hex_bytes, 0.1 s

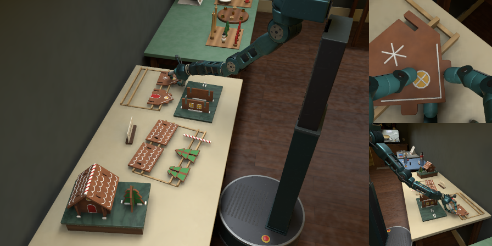R -48 1255 1757, -34 77 55, 94 32 13, 39, tips 0 -28 152, 24 14 153, -23 13 152. Base. Camera 1284, 0 68 74, 100 0 0

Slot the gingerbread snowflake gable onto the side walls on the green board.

80D7F87EF7EB80F7EDC9E8008348007CE7E48008327E17FC800800800
